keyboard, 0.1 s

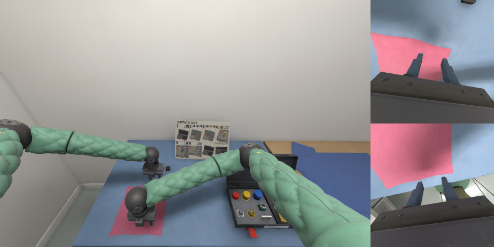R -182 745 279, 1 100 0, 100 -1 -2, 44. L -178 745 507, 0 100 0, 100 0 -1, 44. Base. Camera 837, 0 56 83, 100 0 0

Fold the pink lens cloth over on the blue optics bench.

R> a1 L> a1 B 0 11 0.2
